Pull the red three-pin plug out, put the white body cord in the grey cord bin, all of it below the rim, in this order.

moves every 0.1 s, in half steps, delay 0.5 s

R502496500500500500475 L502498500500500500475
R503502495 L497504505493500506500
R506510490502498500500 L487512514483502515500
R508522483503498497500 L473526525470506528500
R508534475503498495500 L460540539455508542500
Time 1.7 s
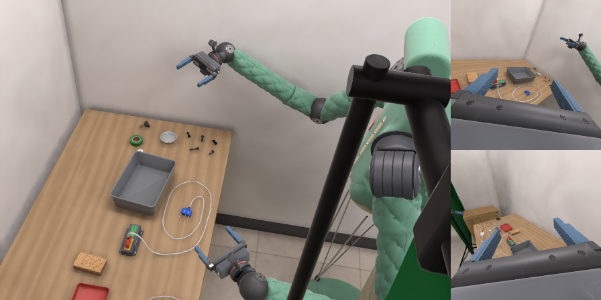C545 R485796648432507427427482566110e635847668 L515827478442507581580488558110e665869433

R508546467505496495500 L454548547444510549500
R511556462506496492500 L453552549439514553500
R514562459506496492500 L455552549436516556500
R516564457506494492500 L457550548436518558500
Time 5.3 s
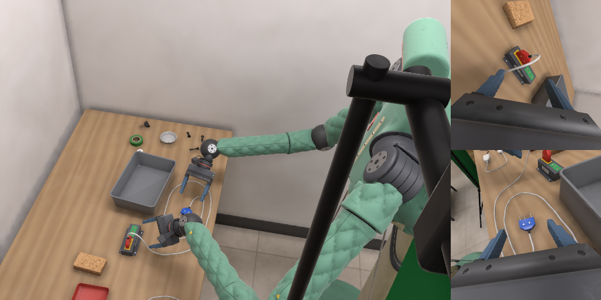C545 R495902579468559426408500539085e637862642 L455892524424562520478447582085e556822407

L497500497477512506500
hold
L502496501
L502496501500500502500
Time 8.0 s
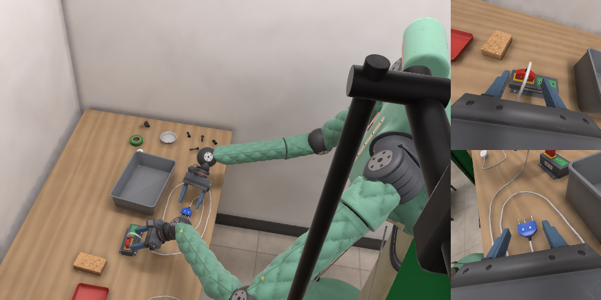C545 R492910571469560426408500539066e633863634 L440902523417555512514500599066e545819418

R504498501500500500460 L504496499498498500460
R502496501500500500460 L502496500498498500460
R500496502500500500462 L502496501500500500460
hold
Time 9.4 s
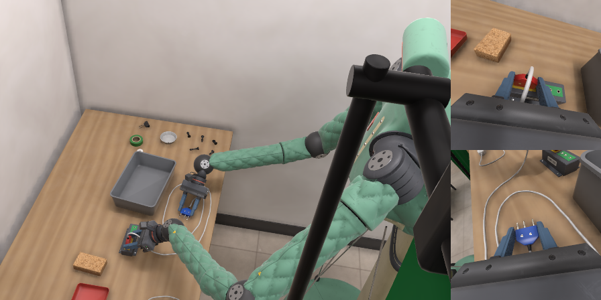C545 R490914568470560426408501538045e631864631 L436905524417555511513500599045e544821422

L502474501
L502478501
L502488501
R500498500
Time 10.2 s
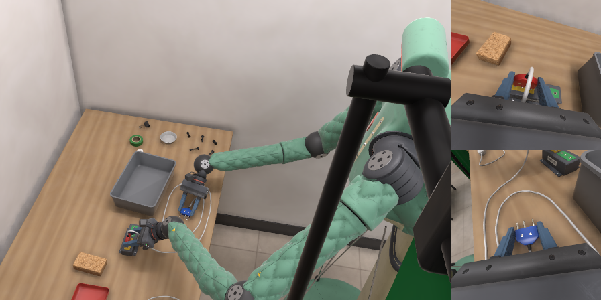C545 R490914568470560426408500538045e631864631 L436901524417555511513500599045e544819420

R504496501 L502494501
R504486501 L502486501
R502474501 L502476501
R502456501500502502500 L502464501500502500500
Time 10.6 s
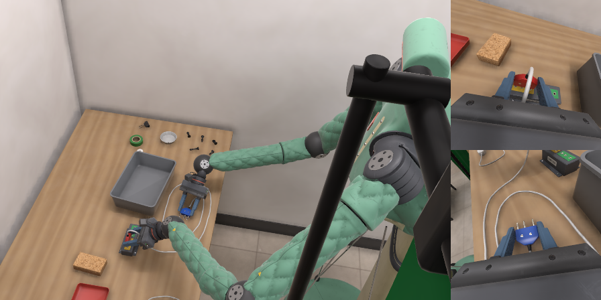C545 R490914567470560426408501538045e630864631 L436901524417555511513500599045e544819420

R502442501500504502500 L502452500
R502422501499506502500e494492516 L502432501500504502500
R500400502496510501500e493490520 L505412503500506502500
R500390502496510501500 L504402501500506502500
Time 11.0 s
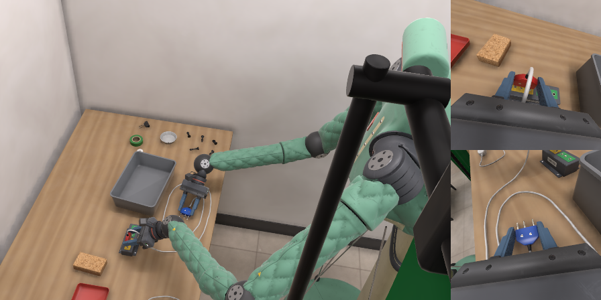C545 R490910567469560426408500538045e631864632 L436898524417555511513500599045e543818419

R500386500499510502500 L502396501500506502500
R499386502499510502500 L500396502500506502500
R500386500496510501500 L501394504500508502500
R502386500496510501500 L503396503500508500500
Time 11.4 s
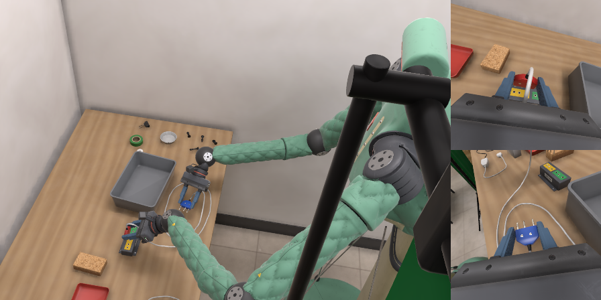C545 R490896568465559427410500543045e633863636 L436885524417554514516500599045e542811414

R500386502499510502500 L502396501500506502500
R500386502499510502500e468484510 L503394503500506502500
R502386500497510503500e465482509 L503394503500506502500
R502384501497510503500 L503392503500506502500
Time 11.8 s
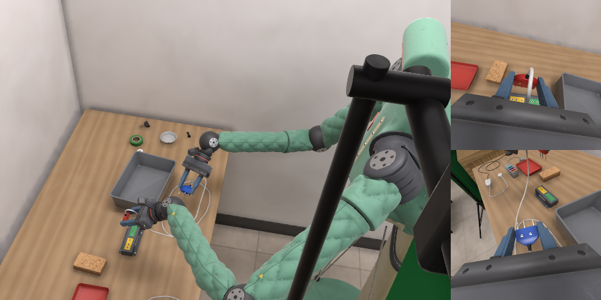C545 R489868568458557430414500551045e633861639 L436860524417553519522500598045e540801407

R500386502498510500500 L502396501500506502500
R500386502498510500500 L503396503500508502500
R500384502499510502500 L503392505500508500500
R497384505499510502500 L504394509500506500500e484454500
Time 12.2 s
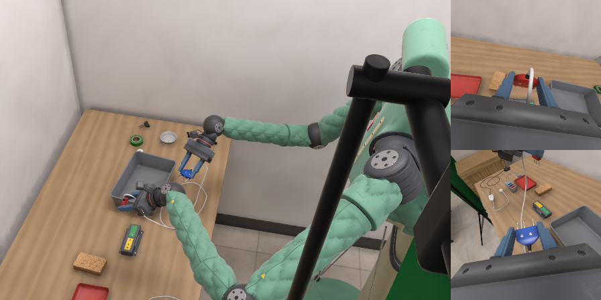C545 R489847568452556432418499557045e629859642 L436841525417552522526500597045e539791402

R494386508497510503500 L503394514500506502500
R488384511497512503500e438462499 L503394520500508502500
R485388512499512502500e435466480 L504398524500508502500
R478390518499512502500e430482429 L504398530500506502500
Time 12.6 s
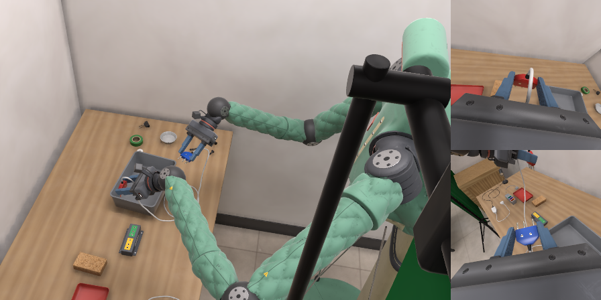C545 R489820568446555436423499564045e621855642 L436816525419551527531500595045e538781398

R472392521498512500500e426490387 L503398534500506502500
R465392525498512500500e418482372 L502398541500508502500
R460398531499512502500e420464399 L501404545500508502500
R454404537499512502500e424446451 L502408557500508502500
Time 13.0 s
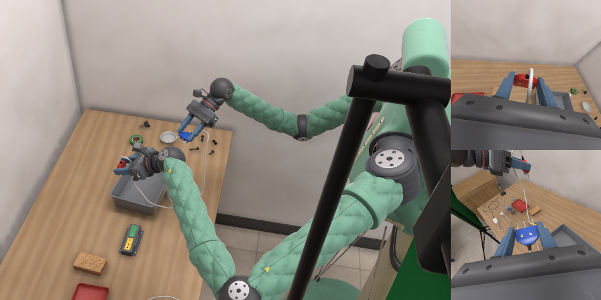C545 R485796571440553440429499570045e609848641 L436794529419550531536500593045e535771397

R449408544499512502500e429434497 L502412564500506502500
R443414550499510502500 L503416569500506502500
R439418553499510502500 L504418571500506502500
R435424552499510502500 L502424572500506502500
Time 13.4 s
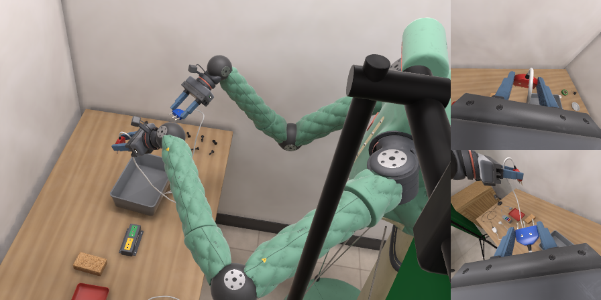C545 R478776575435551443434500575045e594844618 L436776537420549535541500591045e530764403

R432430550500510502500 L500430574500506502500
R427436554501510504500e450424521 L503434578500506502500
R427444554499508504500e456426522 L503440578500504502500
R429452555499508502500e461430518 L503448576500504502500
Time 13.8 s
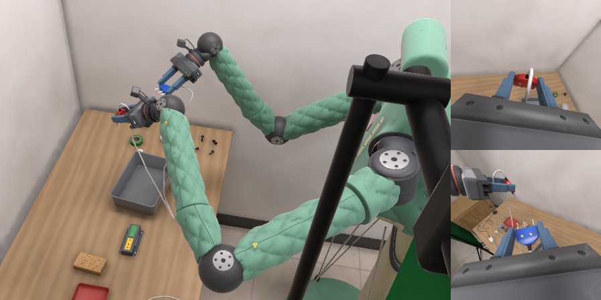C545 R463756587430550448441500581045e579830619 L435757553422548540545500589045e522758414

R433456554499508502500e463430516 L502452574500504502500
R439462551499508502500 L503462567500504502500
R447466542499506502500 L503466559
R454468537500506502500 L503470553502504500500
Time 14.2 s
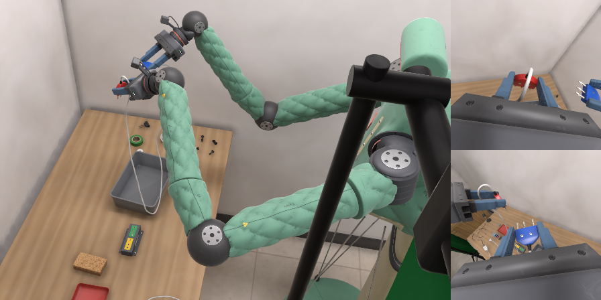C545 R448745596427549452445499584045e569815624 L435745567423548543548500587045e515753428

R459474533500506502500 L504472547
R466478527 L504476538500502502500
R475480523 L504480532
R482484519500504502500 L505484526
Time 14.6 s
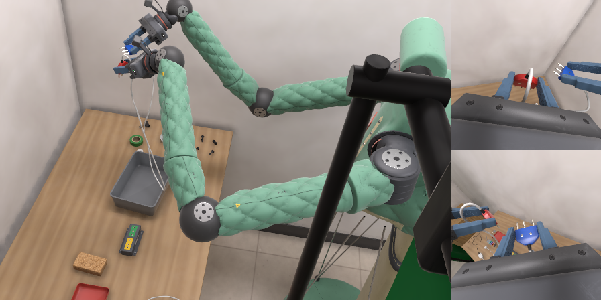C545 R434737607424548455449500586045e563802626 L434737582424547545551501586045e510749441

R487488516 L504486522500502500500
R494492508
hold
R504496501 L504496501
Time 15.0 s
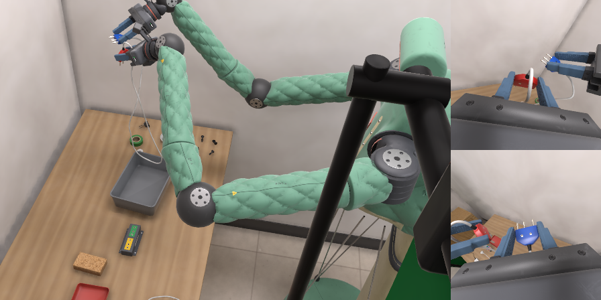C545 R425732613423547457451500587045e559793628 L434733591424546546552500585045e508746449

hold
L505496503
hold
R505496503 L505496505
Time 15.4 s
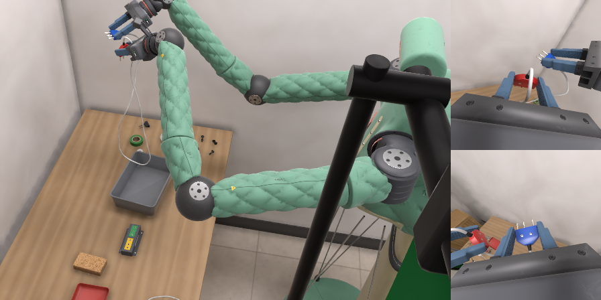C545 R422731615422547459453499588045e558791628 L434732593425547547553500585045e507746452

R507496504 L507496504
hold
L505496503
hold
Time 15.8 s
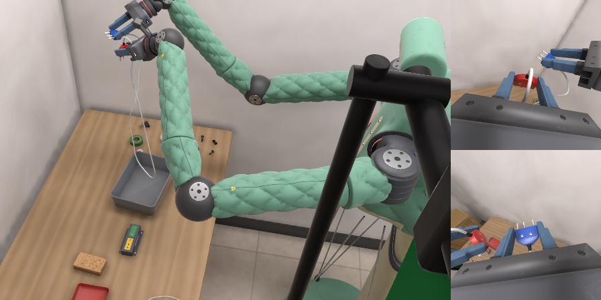C545 R423731615422547459453499588045e559791628 L434732593425546547553500585045e507746452

hold
hold
hold
hold
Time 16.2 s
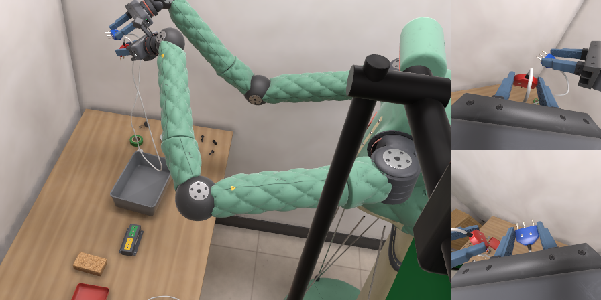C545 R423731615422547459453499588045e559791628 L434732594425546547553500585045e507746452

hold
hold
hold
hold
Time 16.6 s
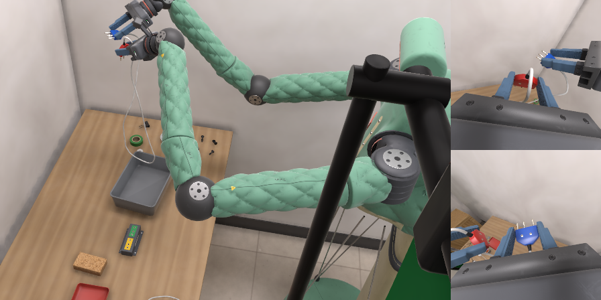C545 R423731615422547459453499588045e559791628 L434732593425547547553500585045e507746452

hold
hold
hold
hold
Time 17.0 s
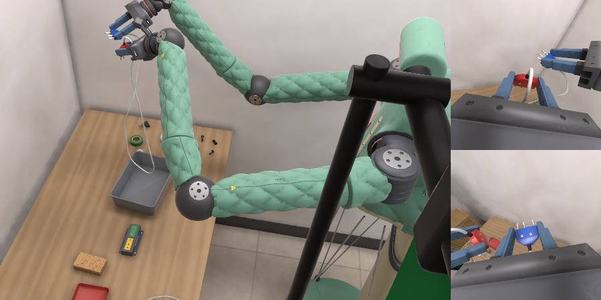C545 R423731615422547459453499588045e559791628 L434732594425547547553500585045e507746452

hold
hold
hold
hold
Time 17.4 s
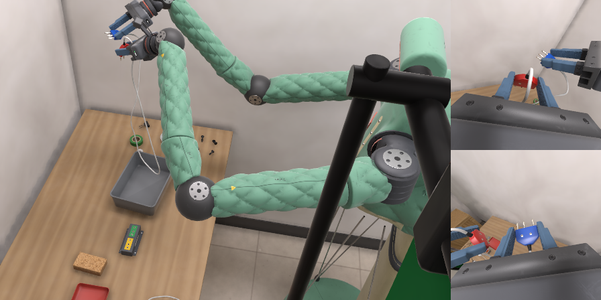C545 R423731615422547459453499588045e559791628 L434732594425546547553500585045e507746452

hold
hold
hold
hold
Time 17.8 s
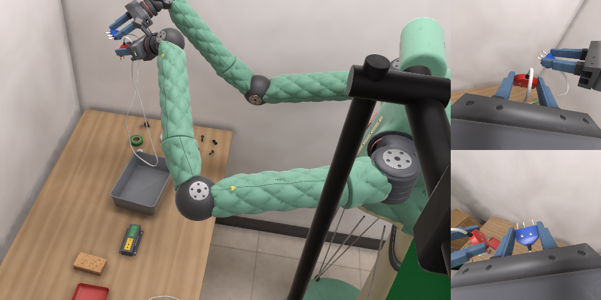C545 R423731615422547459453499588045e559791628 L434732594425547547553500585045e507746452

hold
hold
hold
hold
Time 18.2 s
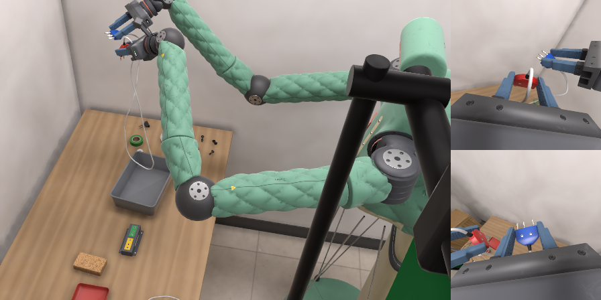C545 R423731615422547459453499588045e559791628 L434732594425547547553500585045e507746452

hold
hold
hold
hold
